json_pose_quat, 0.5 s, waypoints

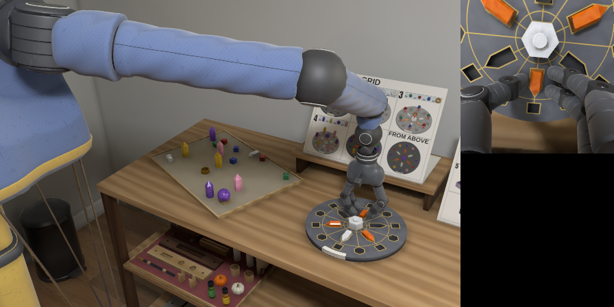R 770 -617 38, -1 -1 -100, -14 99 0, 25, tips 0 -25 176, 15 23 178, -15 23 178. Base. Camera -411 -1238 981, 62 62 -48, 68 -73 -7
{"arm": {"position": [0.770, -0.617, 0.038], "rotation": [0.005, 0.071, -0.997, 0.003], "gripper": 0.025, "thumb": [0.000, -0.025, 0.176], "index": [0.015, 0.023, 0.178], "middle": [-0.015, 0.023, 0.178]}, "base": [0.000, 0.000, 0.000]}

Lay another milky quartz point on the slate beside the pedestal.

{"arm": {"position": [0.770, -0.616, 0.040], "gripper": 0.027, "index": [0.015, 0.024, 0.178], "middle": [-0.015, 0.024, 0.178]}}
